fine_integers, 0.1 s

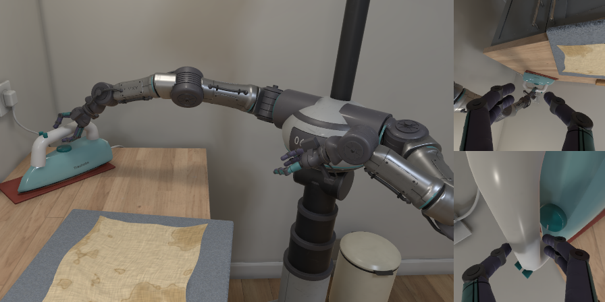R 436 -589 976, 56 -51 -65, -16 70 -69, 34, tips 0 -25 96, 8 20 97, -8 21 97. L 254 12 1030, 7 -84 -54, 98 17 -14, 32, tips 0 22 96, 8 -21 96, -8 -21 96. Camera 870 362 1386, -70 -57 -42, -65 76 5
43604,-58871,97607,-4970,24283,-9248,3404,0,-2510,9556,760,1955,9684,-760,2092,9703,25406,1203,103038,14123,18186,-9218,3158,0,2171,9582,760,-2096,9612,-760,-2138,9634

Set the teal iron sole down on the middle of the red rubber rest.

43441,-58813,97968,-4971,24290,-9240,5685,0,-3691,9563,760,3320,9694,-760,3302,9704,25416,1188,103048,14123,18185,-9216,3168,0,2168,9587,760,-2103,9606,-760,-2147,9629
